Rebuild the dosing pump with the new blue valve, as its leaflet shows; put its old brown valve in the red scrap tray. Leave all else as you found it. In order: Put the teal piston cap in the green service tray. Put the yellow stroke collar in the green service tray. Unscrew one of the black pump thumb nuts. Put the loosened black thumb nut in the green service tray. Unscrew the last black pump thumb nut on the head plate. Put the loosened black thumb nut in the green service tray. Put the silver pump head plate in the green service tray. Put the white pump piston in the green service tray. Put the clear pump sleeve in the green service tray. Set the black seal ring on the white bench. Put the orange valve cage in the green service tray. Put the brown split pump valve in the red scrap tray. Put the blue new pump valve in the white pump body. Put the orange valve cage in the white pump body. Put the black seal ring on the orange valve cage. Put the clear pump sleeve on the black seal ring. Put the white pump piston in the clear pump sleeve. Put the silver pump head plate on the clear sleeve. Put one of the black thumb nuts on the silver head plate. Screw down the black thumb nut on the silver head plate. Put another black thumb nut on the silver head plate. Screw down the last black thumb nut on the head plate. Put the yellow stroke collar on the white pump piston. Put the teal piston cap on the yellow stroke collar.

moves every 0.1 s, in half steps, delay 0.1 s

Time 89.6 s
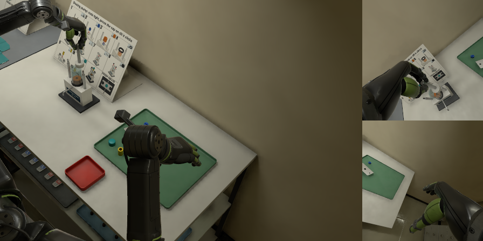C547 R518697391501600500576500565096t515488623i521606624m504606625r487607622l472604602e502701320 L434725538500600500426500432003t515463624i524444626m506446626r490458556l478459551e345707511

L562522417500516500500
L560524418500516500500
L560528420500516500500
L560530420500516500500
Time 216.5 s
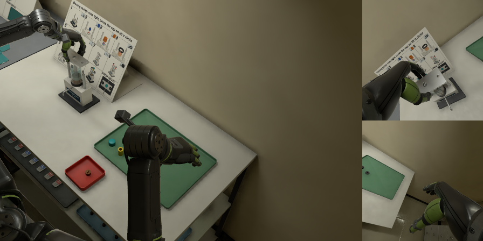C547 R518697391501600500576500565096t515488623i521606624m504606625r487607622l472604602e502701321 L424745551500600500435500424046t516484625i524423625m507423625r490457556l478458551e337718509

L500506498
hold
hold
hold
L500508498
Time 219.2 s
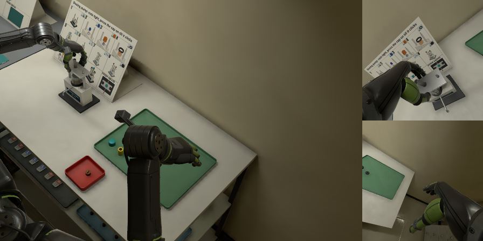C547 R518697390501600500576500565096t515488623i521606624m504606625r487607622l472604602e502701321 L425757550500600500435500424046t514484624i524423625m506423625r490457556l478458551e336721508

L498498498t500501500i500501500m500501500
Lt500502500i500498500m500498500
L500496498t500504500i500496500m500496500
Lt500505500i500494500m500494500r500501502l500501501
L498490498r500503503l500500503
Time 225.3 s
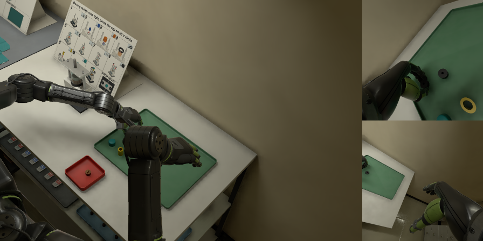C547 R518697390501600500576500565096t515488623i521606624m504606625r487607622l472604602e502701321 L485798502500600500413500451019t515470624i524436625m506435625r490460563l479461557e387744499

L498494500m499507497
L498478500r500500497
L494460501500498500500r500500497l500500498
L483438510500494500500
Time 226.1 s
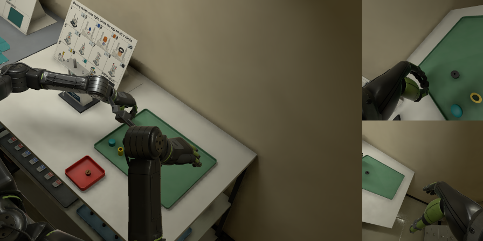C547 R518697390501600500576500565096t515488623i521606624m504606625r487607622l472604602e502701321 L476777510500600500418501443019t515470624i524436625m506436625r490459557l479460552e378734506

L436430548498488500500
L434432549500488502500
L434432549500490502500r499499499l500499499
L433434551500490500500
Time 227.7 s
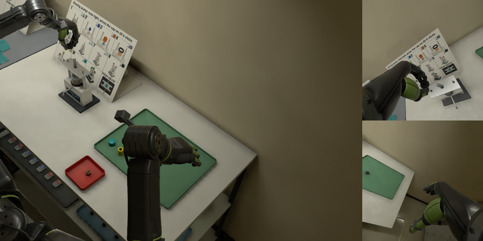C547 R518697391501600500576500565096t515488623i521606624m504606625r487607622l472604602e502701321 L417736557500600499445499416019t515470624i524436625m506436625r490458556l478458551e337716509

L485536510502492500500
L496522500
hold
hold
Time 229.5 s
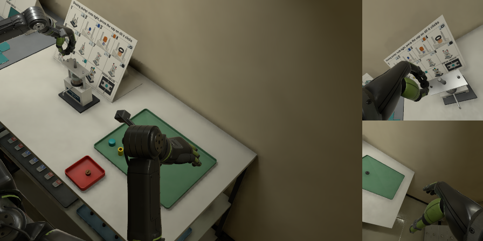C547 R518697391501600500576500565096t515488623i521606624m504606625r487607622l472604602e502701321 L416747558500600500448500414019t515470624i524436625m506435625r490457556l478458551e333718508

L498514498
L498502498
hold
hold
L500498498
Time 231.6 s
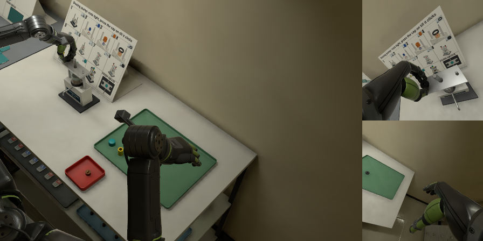C547 R518697391501600500576500565096t515488623i521606624m504606625r487607622l472604602e502701321 L416754558500600500448500414019t514470624i524437625m506436625r490457556l478458551e332719508

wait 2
Lt501490497i499505498m500505498
Lt500497499i500502499m500502499
Lt500501500i500499500m500499500
Lt500503500i500497500m500497500
Lt500505500i500495500m500495500
Lt500506500i500493500m500494500r500502504l500502504
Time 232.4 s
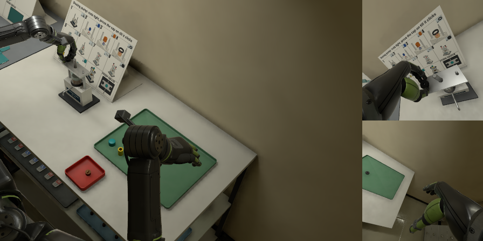C547 R518697391501600500576500565096t515488623i521606624m504606625r487607622l472604602e502701321 L415754558500600500448500414024t514473624i524435625m506434625r490457556l478458551e332719508

L500498498i500495500m500497500r500501504l500501503
Lt501502500r500502507l501502506
L502498500l501500503
L511498507r500500503l500500503
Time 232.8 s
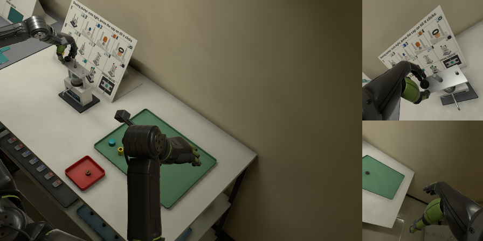C547 R518697391501600500576500565096t515488623i521606624m504606625r487607622l472604602e502701321 L416754558500600500448500414033t515477624i524429625m506429625r490459562l478460556e332719508

L516498515r500500502l500500502
L504498516r500500502
L485498516t500497500i500500501
L474498521t499494500r500500502l501500501
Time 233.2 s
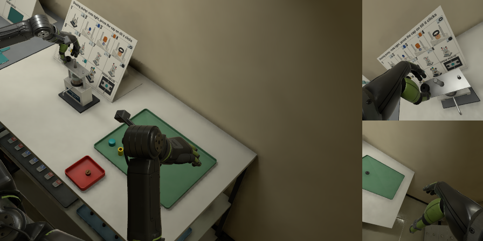C547 R518697390501600500576500565096t515488623i521606624m504606625r487607622l472604602e502701321 L417754561500600500448500414039t517483625i524429625m506429625r490460565l478460558e334720508

L468498519t497492499r500500501
L457498492t498491499l500501501
L454500460t499496499l500501501
L486498457t500501500
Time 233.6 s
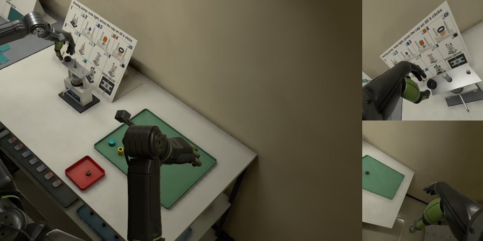C547 R518697391501600500576500565096t515488623i521606624m504606625r487607622l472604602e502701321 L408754560500600500448500414031t515475624i524429626m506429625r490460566l478461559e326718506

L523496472
L544498478
L551498471498502500500i501503499
L547498463i501508498
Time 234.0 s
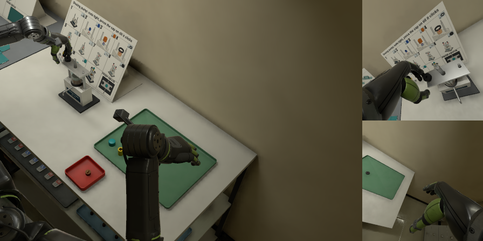C547 R518697391501600499576500565096t515488623i521606624m504606625r487607622l472604602e502701321 L413754556500600500449500414036t514477624i523423626m506429625r490460566l479461560e330719507

L541496466i500507499m501503500
L532496503i500501500m501507499
L522496544e543502512
L499498548i500498500m500501500e517496504
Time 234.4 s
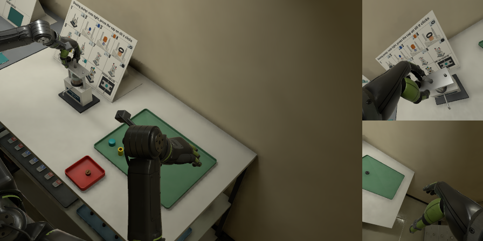C547 R518697390501600500576500565096t515488623i521606624m504606625r487607622l472604602e502701321 L422754556500600500449500414032t515477624i524430625m506430625r490460566l479461560e338721509

L475500529m500499500
L465500515
L465498513
L466498521t493498500
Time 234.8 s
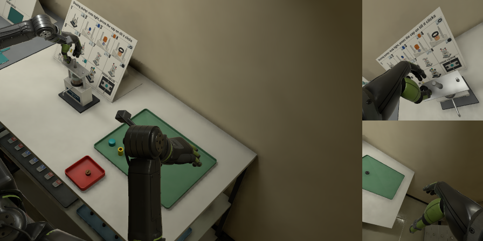C547 R518697390501600500576500565096t515488623i521606624m504606625r487607622l472604602e502701321 L418754560500600499448499414036t520480625i524429625m506429625r490460566l479461560e335720508

L464500522t493495499
L457500494t494493499
L456498462t499497499
L488496457t501500500
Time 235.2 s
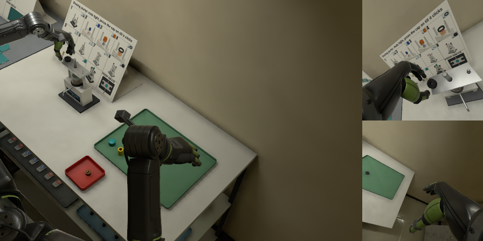C547 R518697391501600500576500565096t515488623i521606624m504606625r487607622l472604602e502701321 L409754561500600499449500414033t513477624i524429625m506429625r490460566l479461560e326718506

L523496470t502501500
L542498478
L551498471
L547498463i501507500
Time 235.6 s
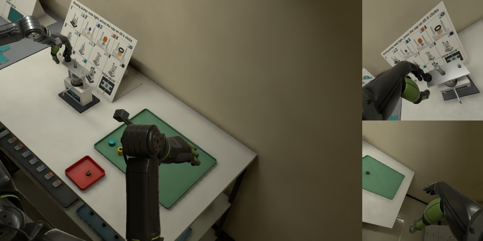C547 R518697391501600499576500565096t515488623i521606624m504606625r487607622l472604602e502701321 L414754556500600500449500414037t514477624i524425626m506426626r490460566l479461560e330719507

L541498466i501507500
L533496505i500502500m501507498
L522496544i500499500
L499498546m500501500
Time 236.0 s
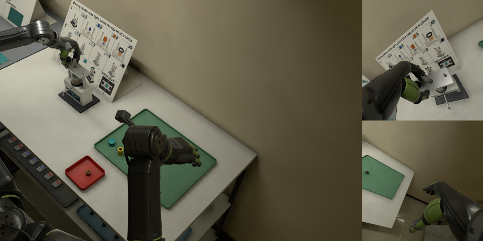C547 R518697390501600500576500565096t515488623i521606624m504606625r487607622l472604602e502701321 L421754555500600500449500414032t515477624i524431625m506429625r490460566l479461560e338721509

L475500529i500499500
L465498515e475490494
L465498513
L466498521t494497500
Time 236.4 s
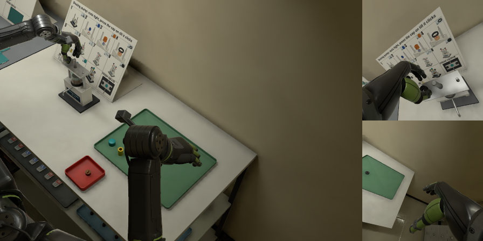C547 R518697390501600500576500565096t515488623i521606624m504606625r487607622l472604602e502701321 L418754560500600499448499414036t520481625i524429625m506429625r490460566l479461560e335720508

L464500522t493494500
L457500494t494493499
L458500462t499497500
L488496457t501500500
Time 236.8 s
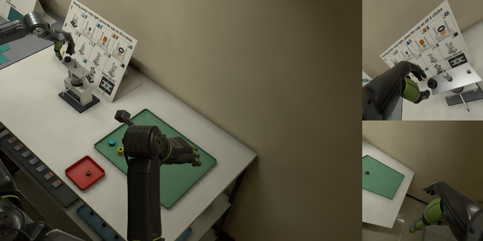C547 R518697391501600500576500565096t515488623i521606624m504606625r487607622l472604602e502701321 L409754561500600500449500414032t513476624i524429625m506429625r490460566l479461560e326718506

L523494470t502501500
L542498476t502501500
L548498475
L531498491i501508499
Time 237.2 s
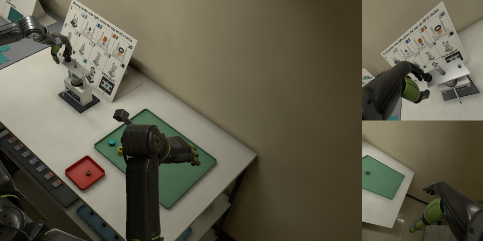C547 R518697391501600499576500565096t515488623i521606624m504606625r487607622l472604602e502701321 L413754556500600500449500414036t515477624i523423626m506429625r490460566l479461560e330719507

L511496511i500507499
L497496514i500502500
Li500499500
hold
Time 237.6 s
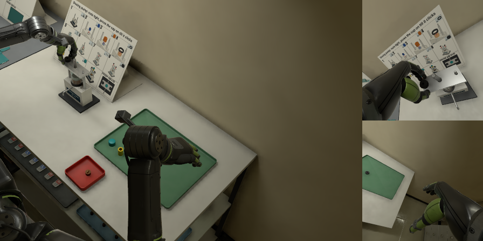C547 R518697390501600500576500565096t515488623i521606624m504606625r487607622l472604602e502701321 L415754558500600500449500414032t515477624i524431625m506429625r490460566l479461560e332720508

L500498500
hold
hold
L511496507
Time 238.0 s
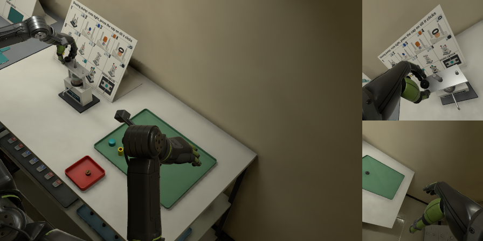C547 R518697391501600500576500565096t515488623i521606624m504606625r487607622l472604602e502701321 L415754558500600500448500414033t515477624i524429625m506429625r490460566l479461560e332720508

L520498518
L508498519
L488498517
L474498521t500492499
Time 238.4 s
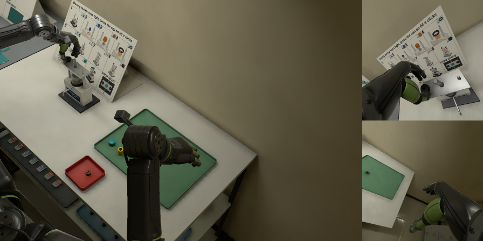C547 R518697390501600500576500565096t515488623i521606624m504606625r487607622l472604602e502701321 L418754561500600499448499414040t516484625i524429625m506429625r490460566l479461560e335720509

L466500519t498490499
L455500492t497489498
L454498462t499492499
L486496459t499500500
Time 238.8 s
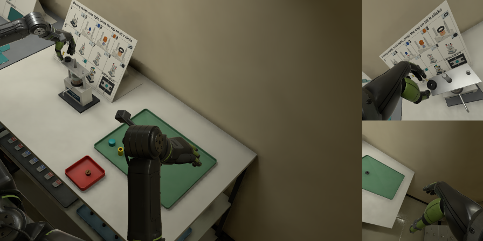C547 R518697391500600499576500565096t515488623i521606624m504606625r487607622l472604602e502701321 L410754561500600500449500414031t515475624i524429625m506429625r490460566l479461560e327719506

L523496472t500503501
L542498478
L549498471t501502500e529500511
L545498463i501506500
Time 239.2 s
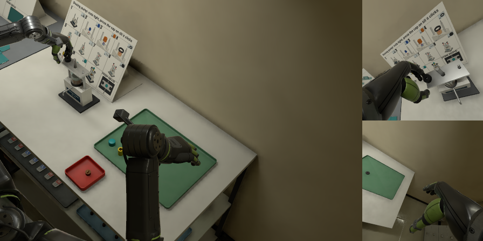C547 R518697391501600499576500565096t515488623i521606624m504606625r487607622l472604602e502701321 L415754556500600500449500414035t515477624i524427626m506427626r490460566l479461560e331719507

L539496466i500504500
L531498505i500501500
L521498548
L499498548i500499500
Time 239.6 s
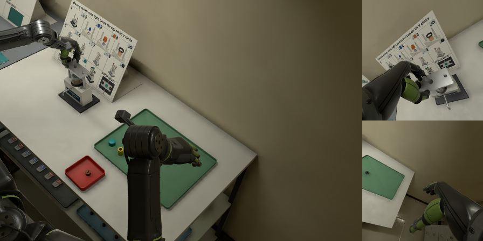C547 R518697390501600500576500565096t515488623i521606624m504606625r487607622l472604602e502701321 L422754555500600500449500414033t515477624i524430625m506429625r490460566l479461560e338720509

L474498527
L465498515
L465498513t496500500
L466498521t492498500
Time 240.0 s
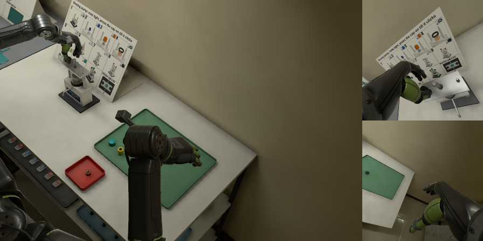C547 R518697390501600500576500565096t515488623i521606624m504606625r487607622l472604602e502701321 L418754560500600499448499414036t522480625i524429625m506429625r490460566l479461560e335720509

L462500524t491495500
L455500496t492491499
L456500462t498495499
L488496457t501499500
